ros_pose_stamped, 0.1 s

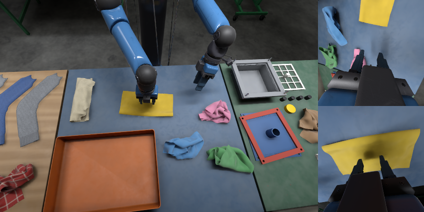R 437 -12 46, 0 0 -100, -1 -100 0, 50. L 384 225 134, 33 -18 -93, -94 1 -34, 41. Base. Camera 738 10 704, -39 5 -92, 0 100 6
right_pose: {position: {x: 0.4370, y: -0.0122, z: 0.0463}, orientation: {x: -1.000, y: 0.007, z: -0.001, w: 0.001}}
right_gripper: {position: 0.0499}
left_pose: {position: {x: 0.3843, y: 0.2251, z: 0.1336}, orientation: {x: -0.679, y: 0.709, z: -0.182, w: 0.061}}
left_gripper: {position: 0.0409}
base: {forward: 0.0000, left: 0.0000, turn_left: 0.000}

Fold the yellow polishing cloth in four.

right_pose: {position: {x: 0.4349, y: -0.0124, z: 0.0380}, orientation: {x: -1.000, y: 0.011, z: -0.001, w: 0.001}}
left_pose: {position: {x: 0.3841, y: 0.2251, z: 0.1338}, orientation: {x: -0.679, y: 0.709, z: -0.182, w: 0.061}}
